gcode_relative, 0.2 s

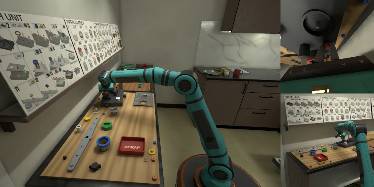R 869 -434 75, 15 -54 -83, 96 26 0, 19. Camera 574 646 579, 1 -91 -42, -100 -2 2

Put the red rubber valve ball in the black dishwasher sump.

G91 G1 X0.2 Y0.2 Z0.5 A0.0 B0.0 C0.0 S33.6
